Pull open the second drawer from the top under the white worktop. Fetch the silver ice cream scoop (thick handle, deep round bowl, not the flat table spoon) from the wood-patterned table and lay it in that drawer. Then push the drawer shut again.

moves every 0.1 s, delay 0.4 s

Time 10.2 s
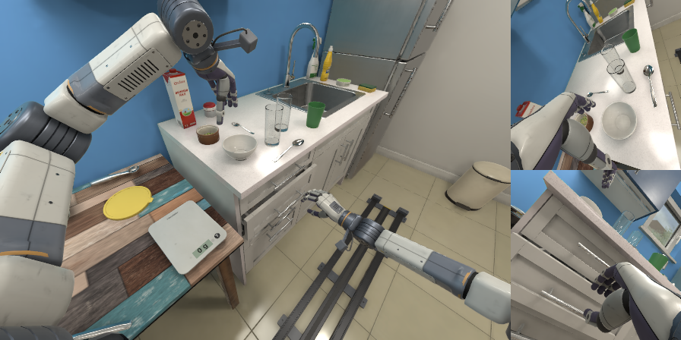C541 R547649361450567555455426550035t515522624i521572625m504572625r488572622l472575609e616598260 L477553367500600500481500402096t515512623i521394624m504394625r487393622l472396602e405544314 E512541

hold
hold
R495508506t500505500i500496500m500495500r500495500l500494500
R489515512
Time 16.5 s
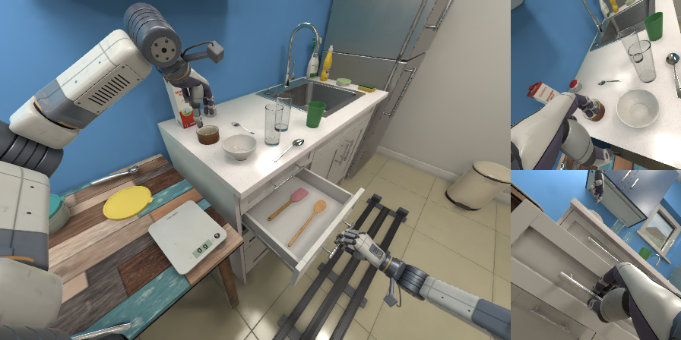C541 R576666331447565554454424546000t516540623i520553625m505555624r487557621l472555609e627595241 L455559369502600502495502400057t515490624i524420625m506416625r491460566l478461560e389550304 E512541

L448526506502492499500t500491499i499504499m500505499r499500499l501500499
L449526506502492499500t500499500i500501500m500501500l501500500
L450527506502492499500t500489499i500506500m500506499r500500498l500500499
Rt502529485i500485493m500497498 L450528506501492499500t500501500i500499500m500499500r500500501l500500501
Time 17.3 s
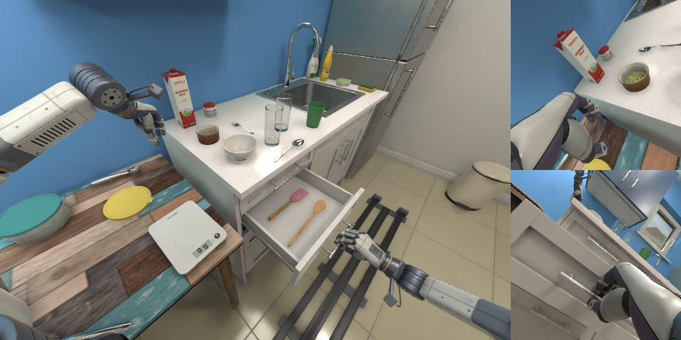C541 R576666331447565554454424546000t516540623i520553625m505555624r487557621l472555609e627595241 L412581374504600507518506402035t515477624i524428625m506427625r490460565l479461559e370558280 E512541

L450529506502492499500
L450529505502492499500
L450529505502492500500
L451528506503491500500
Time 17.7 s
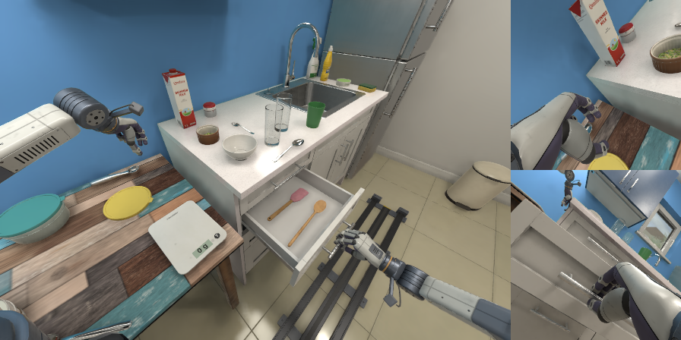C541 R576666331447565554454424546000t516540623i521553625m504555624r487557621l472555609e627596241 L392592377504599510529508405041t515481624i524425625m506425625r490460566l479461560e366558272 E512541

L452526506503491500500
L454525505502491500500
L458522505502492500500
L463519504502492500500
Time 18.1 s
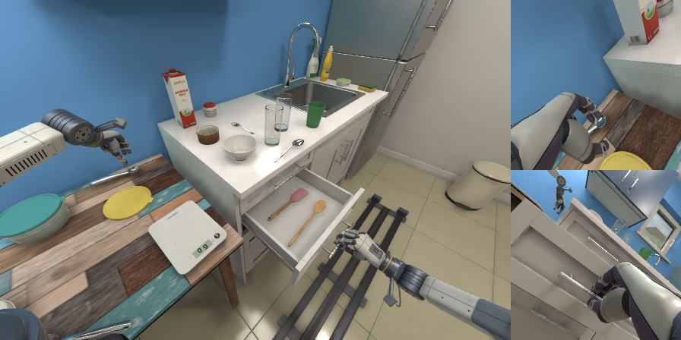C541 R576666331447565554454424546000t516540623i521553625m504555624r487557621l472555609e627596241 L372604379504599513540510409041t515481624i524425625m506425625r490460566l479461560e364559268 E512541

L466515503502492500500
L471512503502493500500
L476509503502494500500e502501505
L486505502e501497504
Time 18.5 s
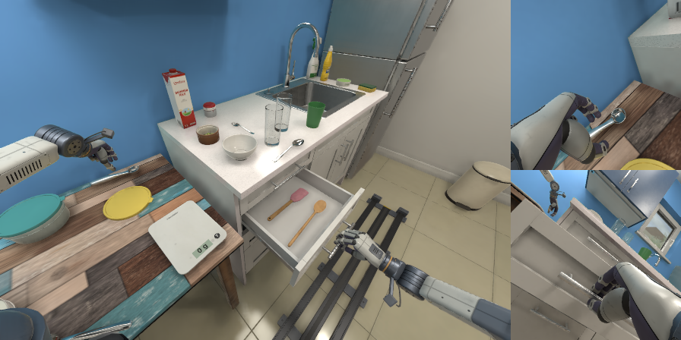C541 R576666331447565554454424546000t516540623i521553625m504555624r487557621l472555609e627596241 L354614381503599516550512414041t515481624i524425625m506425625r490460566l479461560e365561269 E512541

Le501498502
hold
hold
L500502500t500499500i500501500m500501500
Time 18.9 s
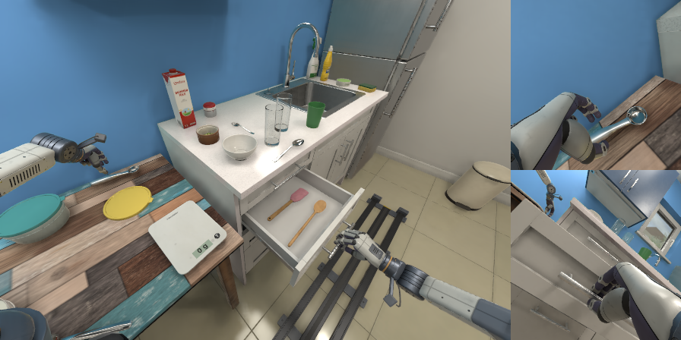C541 R576666331447565554454424546000t516540623i521553625m504555624r487557621l472555609e627596241 L345618382502598518557514419041t515481624i524425625m506425625r490460566l479461560e366562271 E512541

L496511504501501501500t500497500r500500499l500500499
L493522509502503503500t501490498i500505499m500504499r500500498l500500498
L492527510502504503500t500496500i500502500m500502500r500500499l500500499
L494527508502503503500t500490498i500505499m500505499r500499498l501500498
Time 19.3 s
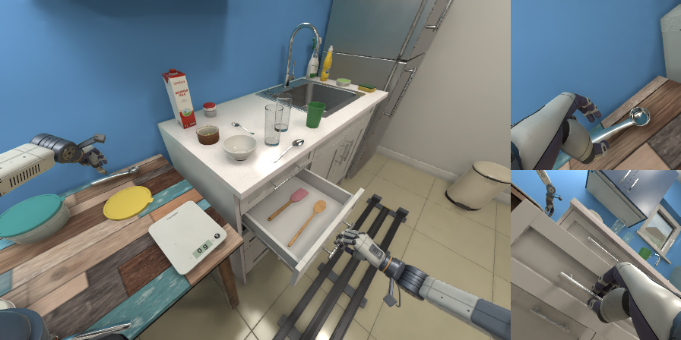C541 R576666331447565554454424546000t516540623i521553625m504555624r487557621l472555609e627596241 L344618382502598518557514419041t515481624i524425625m506425625r490460566l479461560e366561271 E512541

L496523505501502502500t499505501i500499501m500499501r500500501l501500501
L498520502
L499516501i500497501
L499513499
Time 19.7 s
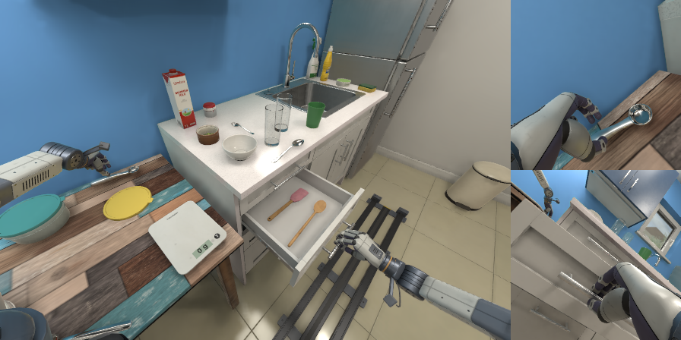C541 R576666331447565554454424546000t516540623i521553625m504555624r487557621l472555609e627596241 L342627385499598521553518417030t516474623i524429625m506428624r490460565l478461558e368565275 E512541

Rt502528486i499486494l499496499
L500502499
hold
Rt501529486i497488494
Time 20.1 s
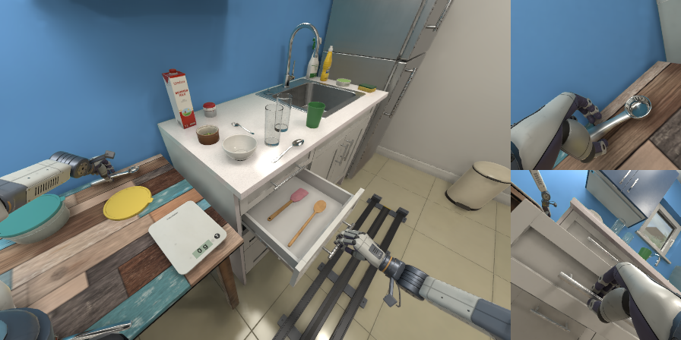C541 R576666331447565554454424546000t516540623i521553625m504555624r487557621l472555609e627596241 L341634386498598521552519417037t515479624i524427626m506427625r490460566l479461559e369568278 E512541

L500500500
Lt500495500i500506500m500505500
hold
Li500506500m500505500
Lt500497500i500506500m500505500
Lt500497500i500506500m500505500
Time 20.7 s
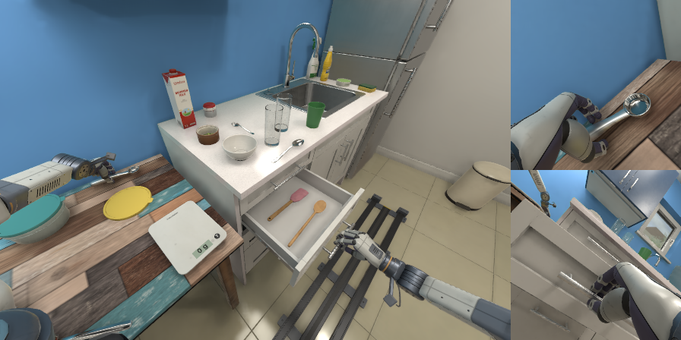C541 R576666331447565554454424546000t516539623i523553625m504554624r487556621l473554609e627596241 L341635386498598521552519417037t515479624i524427626m506427625r490460566l479461559e370568278 E512541

Li500506500m500505500
Lt500496501i500506500m500505500
Lt500499500i500502499m500501499
Lt501492498i499504498m500503498r500500499l500500499
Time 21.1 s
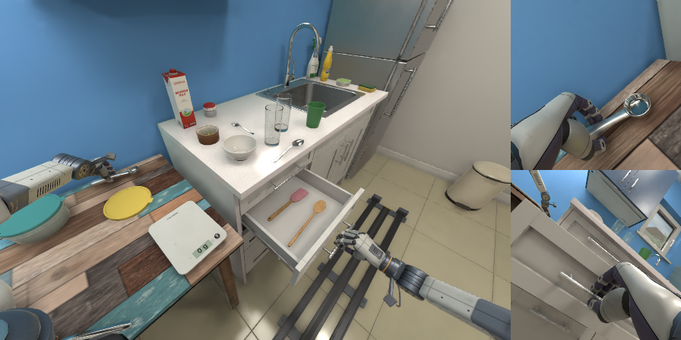C541 R576666331447565554454424546000t516539623i523553625m504554624r487556621l473554609e627596241 L341635386498598521552519417024t515474624i524435626m506434625r490460566l479461559e370568278 E512541

Lt502485495i499506497m500505497r500500497l500500497
Lt502482494i499508497m500507497
Lr500500497l501500497
Li498509497m499508497r500500497l501499498
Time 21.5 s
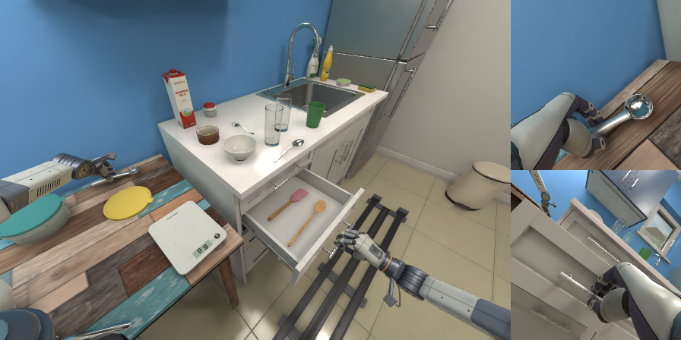C541 R576666331447565554454424546000t516539623i523553625m504554624r487556621l473554609e627596241 L341635386498598521552519417021t515474625i524439626m506437625r490460566l479461559e369568278 E512541

Ri497487494r501496498 Ll501499498
Lr500500497l500500498
hold
Lr500499497l500500498
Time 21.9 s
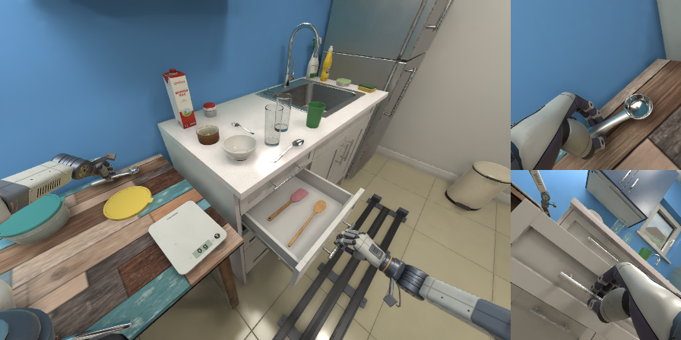C541 R576666331447565554454424546000t516539623i523553625m504554624r487556621l473554609e627596241 L341635386498598521552519417018t515471624i524439625m507437625r490460562l479461556e370568278 E512541

L500498499
L500493499
L500487498r500499498l500499499
L502480497
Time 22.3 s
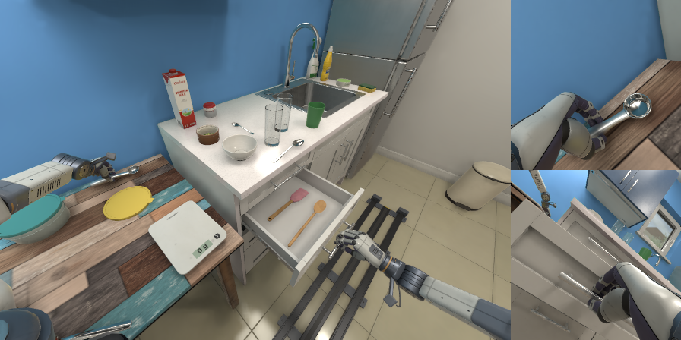C541 R576666331447565554453424546000t515539623i520553625m504554624r488556621l472554609e627596241 L341635386498598521552519417018t515471624i523439625m506437625r490460559l479460553e370568278 E512541

Rt503528487i500486494m500498499l501496498 L503476494
L504475492t501484496r499499499l500499499
L505479491
L504487494
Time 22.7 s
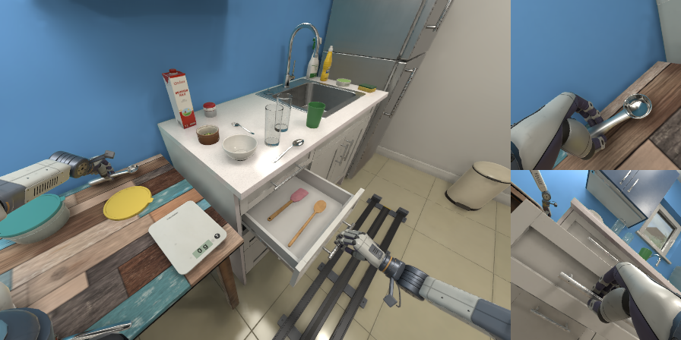C541 R576666331447565554453424546000t515539623i520553625m504554624r488556621l472554609e627596241 L341631385498598521552519417018t515471624i523439625m506437625r490459557l478459552e369566276 E512541

hold
hold
hold
L513491494500501499500
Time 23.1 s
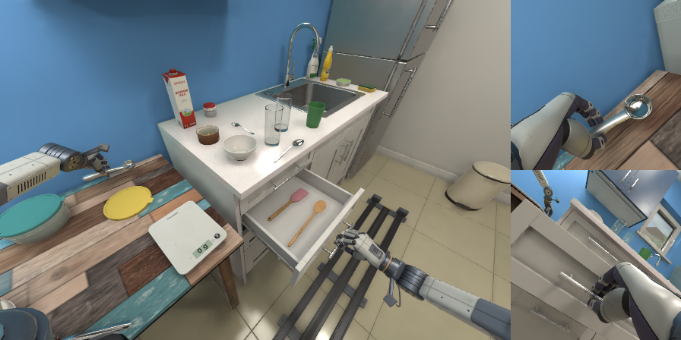C541 R576666331447565554454424546000t515539623i521553625m504555624r488556621l472554609e627596241 L343623383498598521552519417018t515472624i523439625m506438625r490458556l478458551e366563271 E512541

L527482488500502500500
L539474484501503500500
L544472482500504500500
L547472481500504500500
L548473481500504500500t501483495i499509498m500507498r500499500
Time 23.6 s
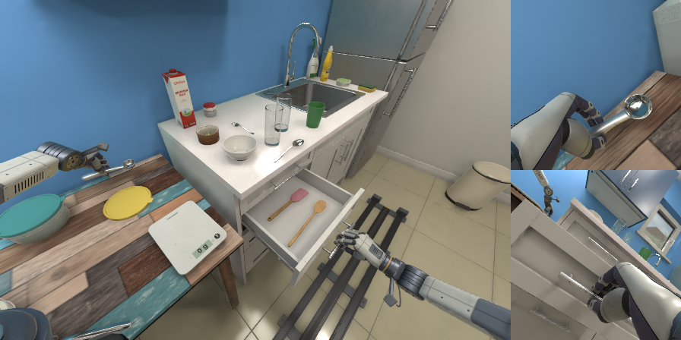C541 R576666331447565554454424546000t516539623i521553625m504554624r488556620l472554609e627596241 L345622382499598521552518416018t515472624i523439625m506438625r490458556l478458551e366562270 E512541

L549474481499505499500
L549475482499505499500
L550476482499506499500
L550477482500506500500
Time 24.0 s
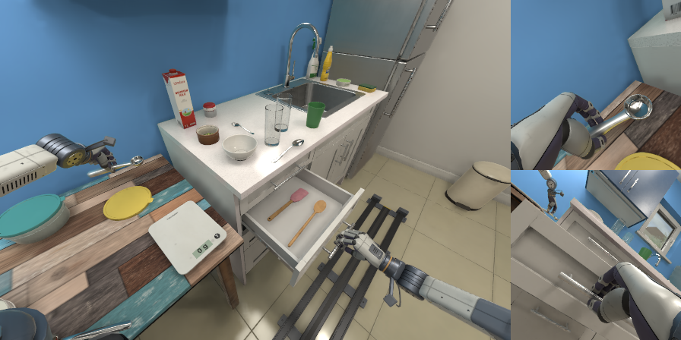C541 R576666331447565554454424546000t516539623i521553625m504554624r488556620l472554609e627596241 L365610375499598522547520414018t515472624i523439625m506438625r490458556l478458551e362556260 E512541

L550477483500506500500
L551478483500506499500
L552479484499506499500
L553481483499506500500
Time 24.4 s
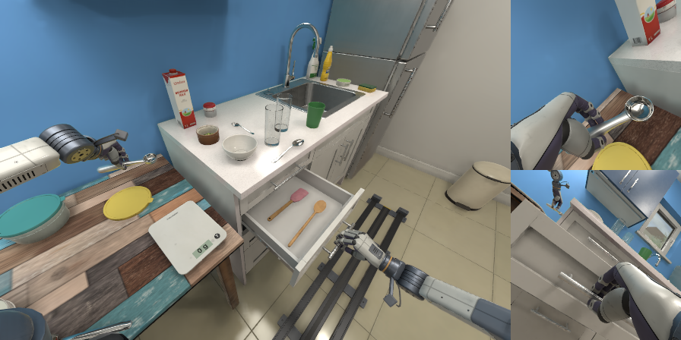C541 R576666331447565554454424546000t516539623i521553625m504554624r488556620l472554609e627596241 L385600368501598521541519411018t514472624i524439626m506437625r490457556l478458551e362555258 E512541

L552482484499507500500
L553483484500507500500
L553484485500507499500e510504529
L555485485500507499500e514502534
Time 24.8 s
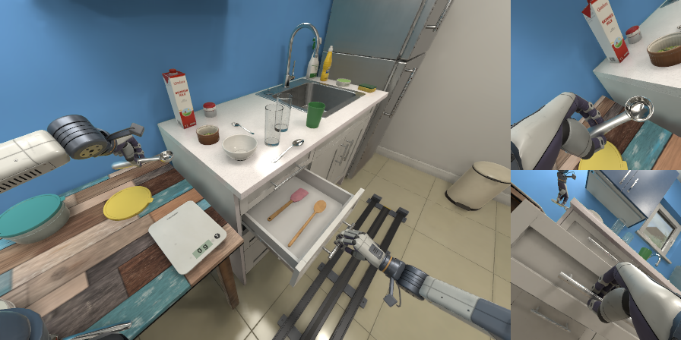C541 R576666331447565554454424546000t515539623i521553625m504554624r488556620l472554609e627596241 L406591361502598521534519408018t514472624i524439626m506437625r490457556l478458551e363556262 E512541

L554486485500507500500e518501537
L554489485499507500500e522503540
L555490487499507500500e526503543
L556492488500507500500e530503544
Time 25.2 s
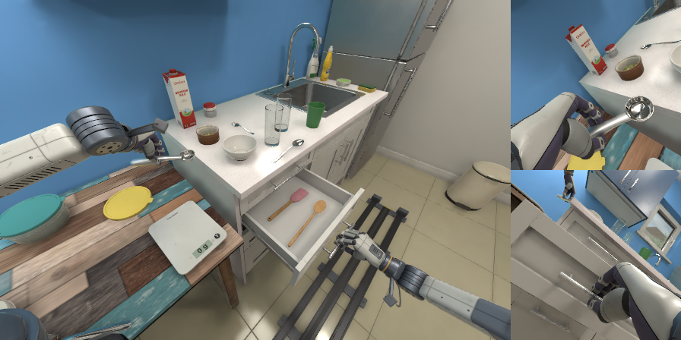C541 R576666331447565554454424546000t516539623i521553625m504554624r488556620l472554609e627596241 L425585356504598521526519405018t514472624i524439626m506437625r490457556l478458551e365558270 E512541

L556493488500506500500e534500544
L556495488500506500500
L556497488500506500500
L557500489500506500500
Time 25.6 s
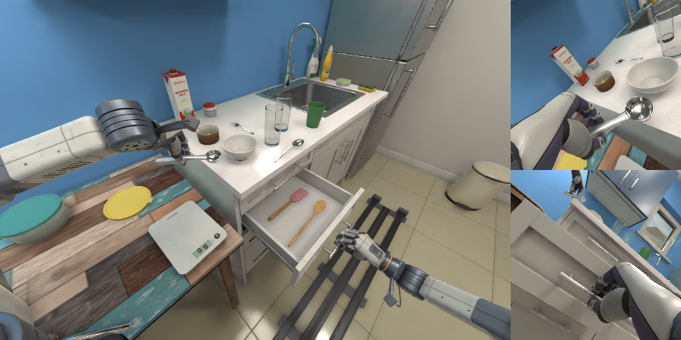C541 R576666331447565554454424546000t515539623i521553625m504554624r488556620l472554609e627596241 L447580350506598520517518403018t514472624i524439626m506437625r490457556l478458551e373559286 E512541

L557503491500505499500t503483495
L557506492500505499500e552501530
L556509493500504500500e552500526
L555512493500503500500e553502522
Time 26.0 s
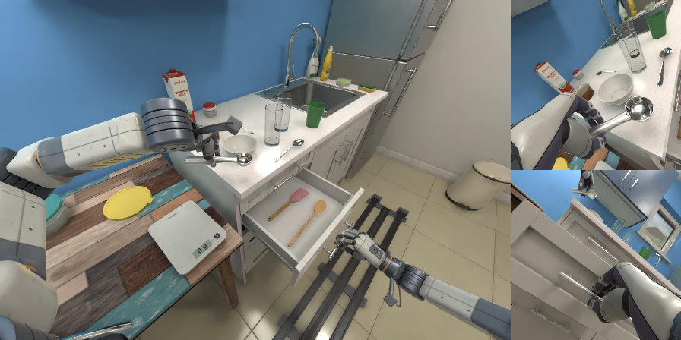C541 R576666331447565554454424546000t515539623i521553625m504554624r488556620l472554609e627596241 L474578345508598519507519402018t514472624i524440626m506437625r490457556l478458551e394559308 E512541

L554517495e554506517
L553522497500499499500e554509513
L549528500500497500500e552513509
L546534501500495500500e551517505
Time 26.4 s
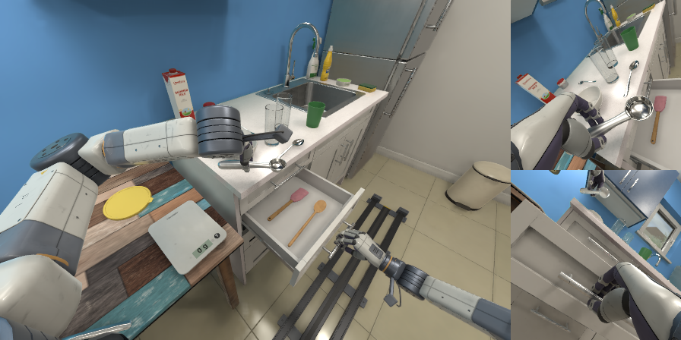C541 R576666331447565554454424546000t515539623i521553625m504554624r488556620l472554609e627595241 L497581343509598519501519402018t515472624i524439626m506437625r490457556l478458551e415560320 E512541

L540539504500492499500e546519501
L534543506500489499500e541521498
L525549508500486499500e537524495
L519552510501484500500
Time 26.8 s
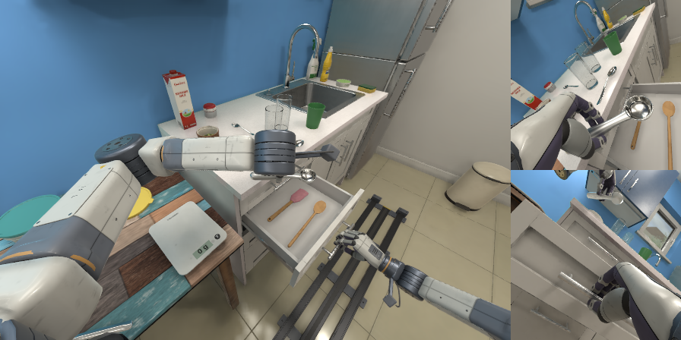C541 R576666331447565554454424546000t516539623i521553625m504555624r488556620l472555609e627596241 L518592343508598519503518402018t515472624i524439626m506437625r490457556l478458551e437565324 E512541

L511554512501482500500
L505555512500481500500
L498556512500480499500e520529487
L495554511500481500500e518526487
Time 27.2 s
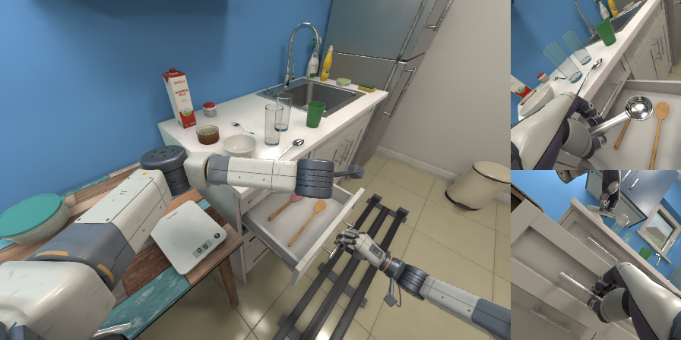C541 R576666331447565554454424546000t516539623i521553625m504555624r488556620l472554609e627595241 L531610346506598519520518404018t515472624i524439626m506437625r490457556l478458551e453574323 E512541

L493552510501483500500e515525486
L492550508500486500500e513525486
L494545506500490499500e509521487
L496541503500494499500e508519488
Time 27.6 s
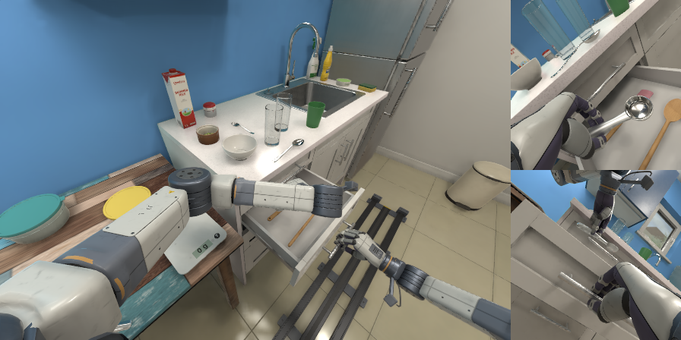C541 R576666331447565554454424546000t516539623i521553625m504554624r488556620l472554609e627596241 L532633351500598520545518412018t515472624i524439626m506437625r490457556l478458551e462587318 E512541

L498536501e507515490
L499532500
Rt504528487i499487494m500497498r500497499l501495498 L500525499
L499521499
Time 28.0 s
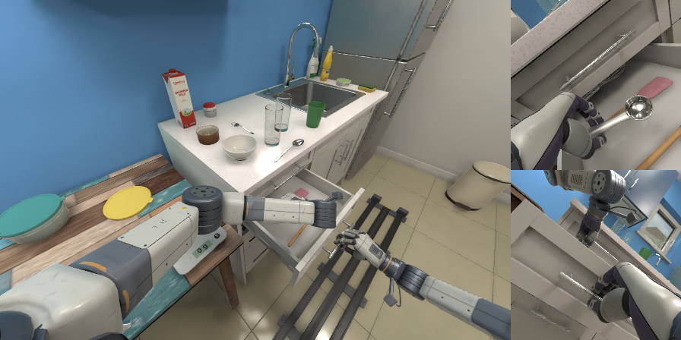C541 R576666331447565554454424546000t516539623i521553625m504555624r488556620l472554609e627595241 L530653354497598520560518422018t515472624i524439626m506437625r490457556l478458551e466596312 E512541

L500515500
L500510500
L500505499
hold
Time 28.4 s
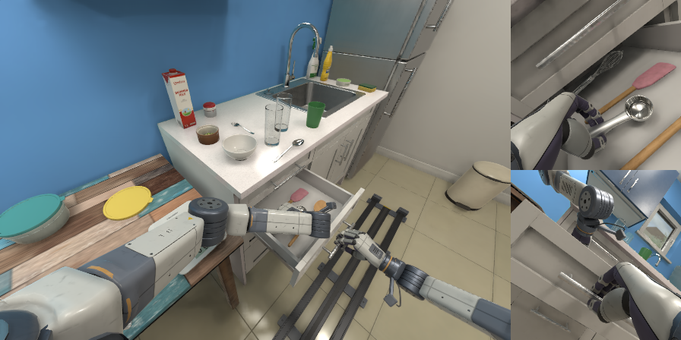C541 R576666331447565554454424546000t516539624i521553625m504554624r488556621l472554609e627595241 L529664354496598520561518423018t515472624i524439626m506437625r490457556l478458551e468600309 E512541

hold
L500500500t502487497i499507498m500506498
Lt501496499i500502499m500502499
Lt500501500i500499500m500499500
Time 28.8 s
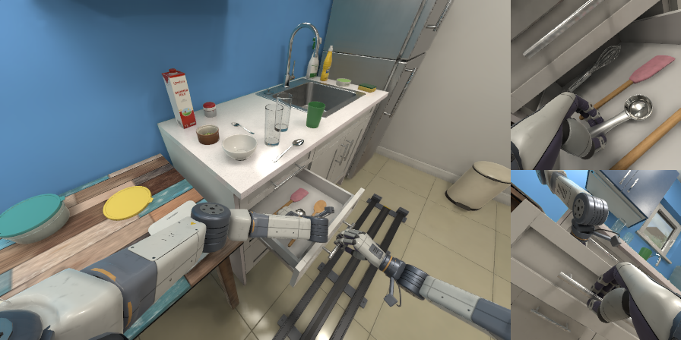C541 R576666331447565554454424546000t516539624i522552625m504554623r488556621l473554608e627595241 L529669354496598520561518422018t515472624i524439626m506437625r490457556l478458551e469602307 E512541

Lt500503500i500497500m500497500
Lt500505500i500495500m500495500
Lt500508500i500488500m500491500r500500503l501502502
Lt500504500i500491500m500494500r500501504l500501503
Lt500501500r500502507l501502506
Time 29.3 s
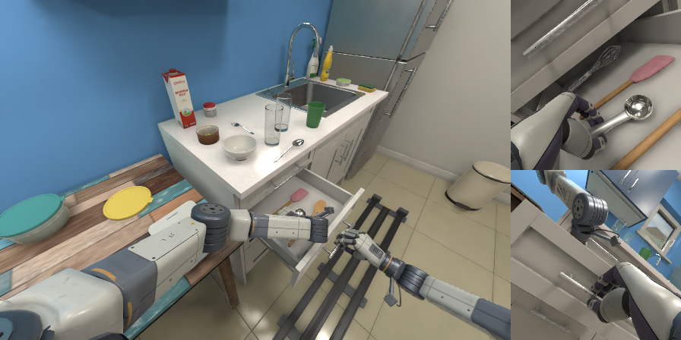C541 R576666331447565554454424546000t516539624i522552625m504554623r488556621l473554608e627595241 L529669354497598520561518422021t515473624i524438626m506436626r490457556l478458551e469602308 E512541

Li500500499l500501504
Lr500500503l500500502
L500498500r500500502l500500502
L500490500r500500502
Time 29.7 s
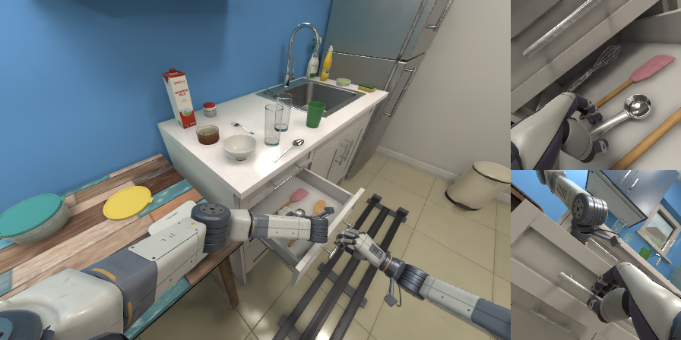C541 R576666331447565554454424546000t516539624i522552625m504554623r488556621l473554608e627595241 L529669354496598520561518422037t515479624i524428626m506428626r490458559l478460553e469602307 E512541

L500480500
L500469499l501500501e494486511
L500462499r500501501l501500501
L501457500
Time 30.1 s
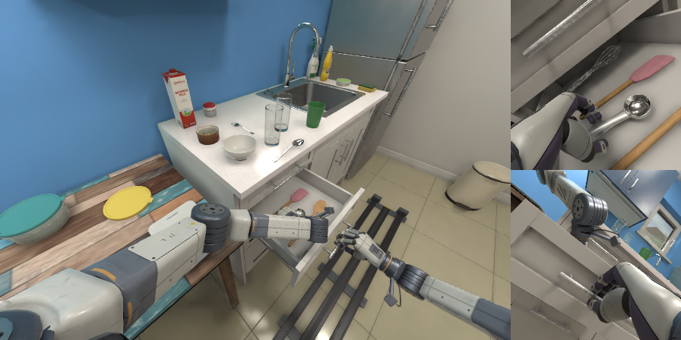C541 R576666331447565554454424546000t516539624i522552625m504554623r488556621l473554608e627595241 L529669354496598520561518422035t515479624i524428625m506428626r490459564l478460557e469601308 E512541

L503456501500502500500
L505457503500503500500e498479511
L506460504500504500500e499477511
Rt502527487m500498499r501496498 L507466504499504500500e500481508
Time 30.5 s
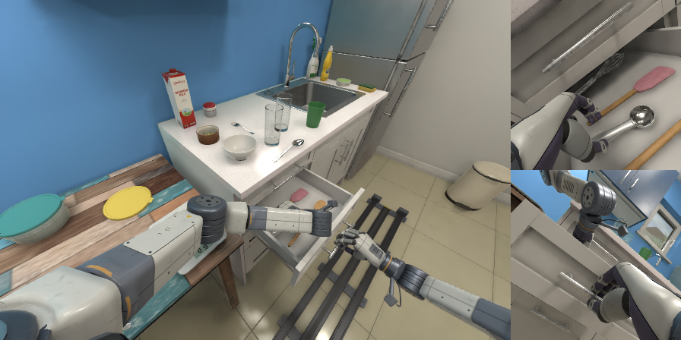C541 R576666331447565554454424546000t516539624i522552625m504554623r488556621l473554608e627595241 L529656354497598520561518422035t515479624i524428625m506428626r490460566l479461559e466595312 E512541

L506471504500504500500
L504482503500503500500
hold
hold
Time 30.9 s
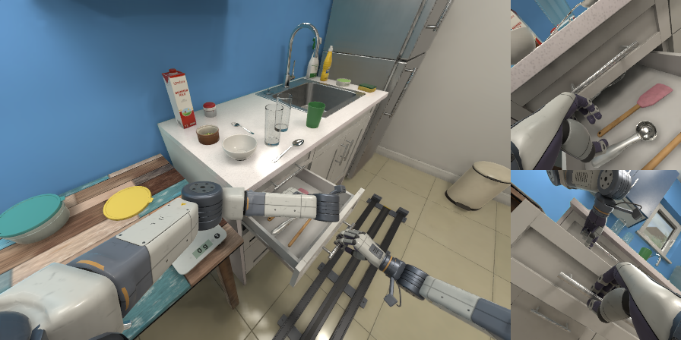C541 R576666331447565554454424546000t516539624i522552625m504554623r488556621l473554608e627595241 L532639355498598520557518420035t515478624i524428625m506428626r490460566l479461559e465587316 E512541

hold
R492499508
R483499517
R473498527r500498499
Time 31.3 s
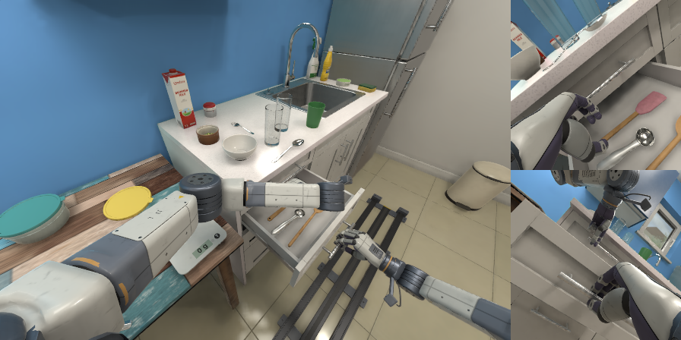C541 R576666331447565554454424546000t516539623i522552625m504554623r488556620l473554608e627595241 L533633356498598520554517418035t515478624i524428625m506428626r490460566l479461559e465585317 E512541

R468499533
R464499537t503528487
R463499538
R462499538
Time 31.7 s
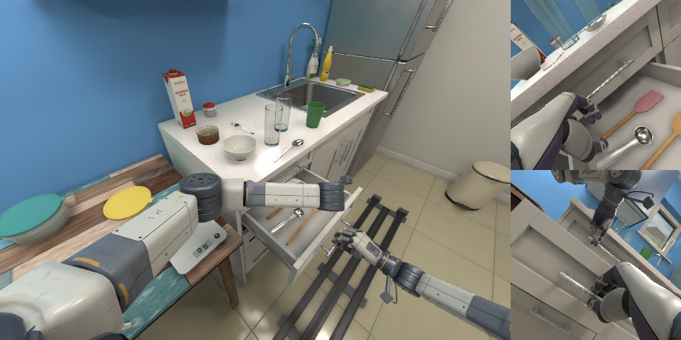C541 R572666335447565554454424546000t516539624i522552624m504554623r488555620l473554608e624598246 L533633356498598520554518418035t515479624i524428625m506428626r490460566l479461559e465585318 E512541

R463499538
R464498537
R465498536
R468498533
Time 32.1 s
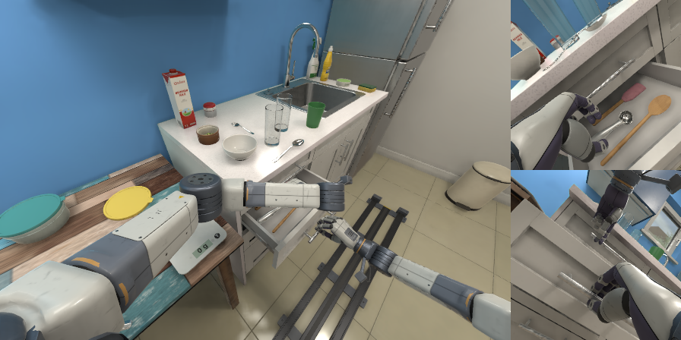C541 R558666350447565554454424546000t516539624i522552624m504554623r488556620l473554608e615603257 L533633356498598520554518418035t515478624i524428625m506428626r490460566l479461559e465585317 E512541

R471498530
R475498525
R478498522
R482499518e477496519
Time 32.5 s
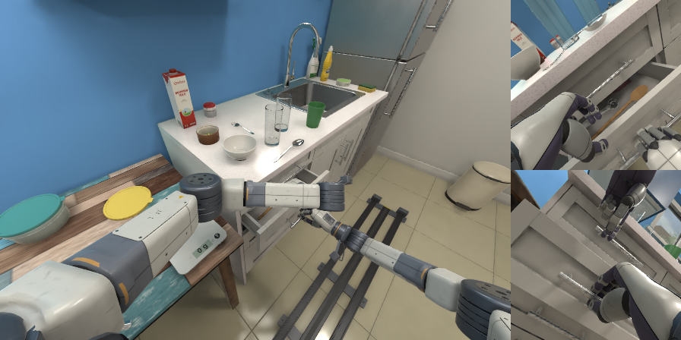C541 R543666365447565554454424546000t516539624i522552624m504554623r488556620l473554608e602606269 L533633356498598520554518418035t515479624i524428625m506428626r490460566l479461559e465585317 E512541

R485498515e480494517
R489498511
R492498508
R496498504
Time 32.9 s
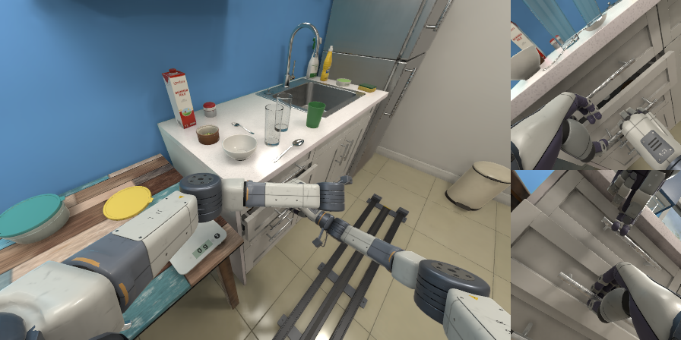C541 R533666375447565554454424546000t516539624i522552624m504554623r488556620l473554608e590606278 L533633356498598520554518418035t515478624i524428625m506428626r490460566l479461559e465585317 E512541

hold
Rl501496499
hold
hold
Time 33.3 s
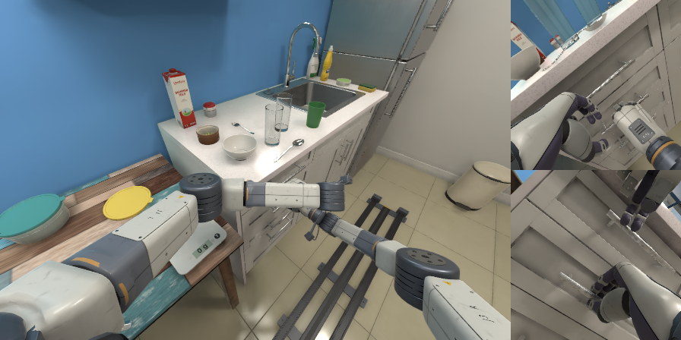C541 R528666379447565554454424546000t516539624i522551624m504554623r488556620l473554608e584605281 L533633356498598520554518418035t515478624i524428625m506428626r490460566l479461559e465585317 E512541

R500500500500500500500
hold
hold
hold
Rt501517493i498493497r500499500l500498499
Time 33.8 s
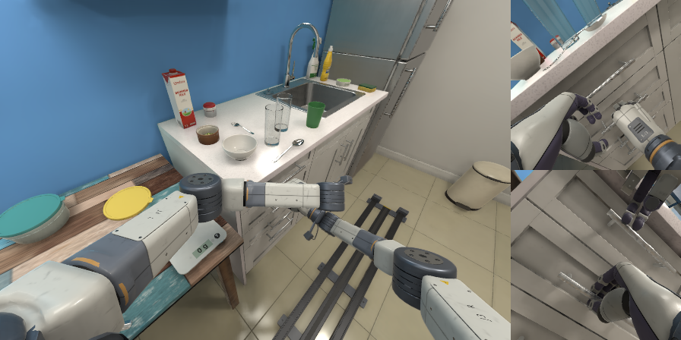C541 R528666379447565554453424546000t516539624i522552624m504554623r488556620l473554608e584605282 L533633356498598520554518418035t515478624i524428625m506428626r490460566l479461559e465585317 E512541

Rt500503499i500499500m500499500r500499500l500499500
Rt500498500i500502500m500502500r500502500l500502500
Rt500497500i501504500m500504500r500504500
Rt500493500i501510500m500509501r500509500l499511501
Rt499491500i500512501m500509502r500508501l499513501
Rt499492500m500507501r500506501
Rt499496500i499505501m500504501l500506500
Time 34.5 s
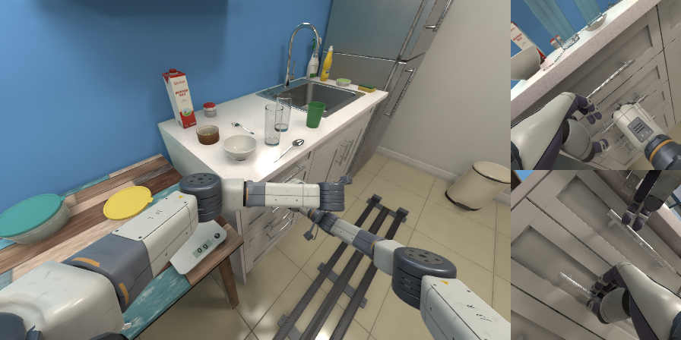C541 R528666379447565554454424546004t516536624i522554624m504555623r488557620l473555608e584605282 L533633356498598520554518418035t515478624i524428625m506428626r490460566l479461559e465585317 E512541

Ri499502500
Rr500501500l500501500
R502498498m500501500
R507493493499500501500
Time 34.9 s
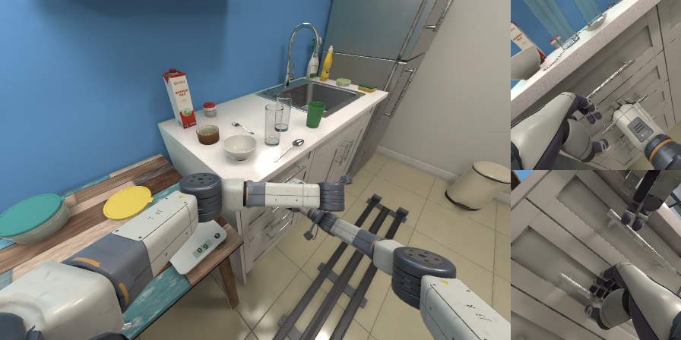C541 R528666379447565554454424546023t515527624i522565625m504565625r488566621l473568609e584605282 L533633356498598520554518418035t515478624i524428625m506428626r490460566l479461559e465585317 E512541

R513487486
R520486480
R523488476
R524493475
R522496477
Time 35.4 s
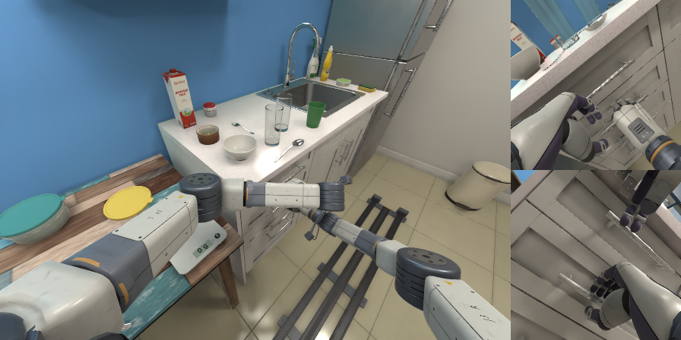C541 R530664378447565554454424546024t515527624i521566625m504566625r488567621l473569609e591604279 L533633356498598520554517418035t515478624i524428625m506428626r490460566l479461559e465585317 E512541

R520498479
R515500484
R508500491
hold
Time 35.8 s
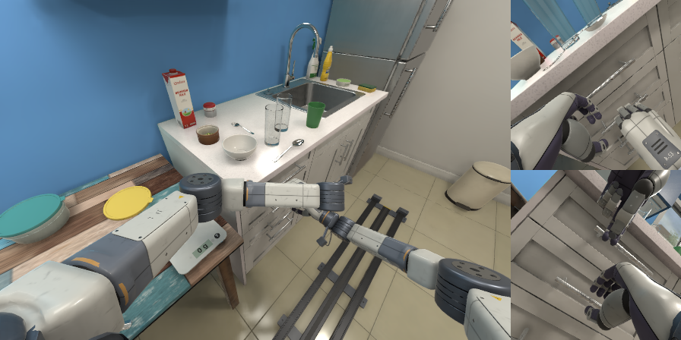C541 R538660370447565554454424547024t515527624i521566625m504566625r488567621l473569609e602602273 L533633356498598520554518418035t515479624i524428625m506428626r490460566l479461559e465585317 E512541

hold
hold
hold
hold
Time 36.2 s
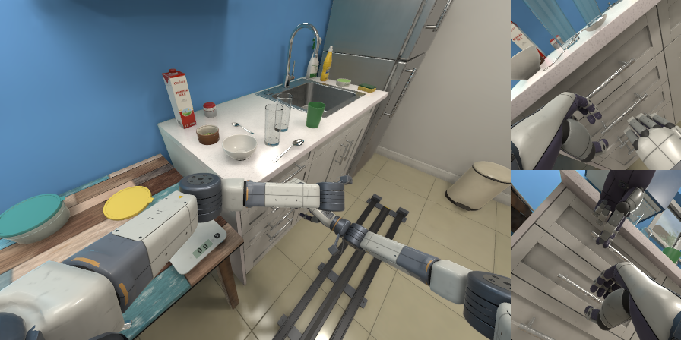C541 R544659363446565554454424546024t515527624i521566625m504566625r488567621l473569609e609600267 L533633356498598520554518418035t515478624i524428625m506428626r490460566l479461559e465585317 E512541

hold
hold
hold
hold
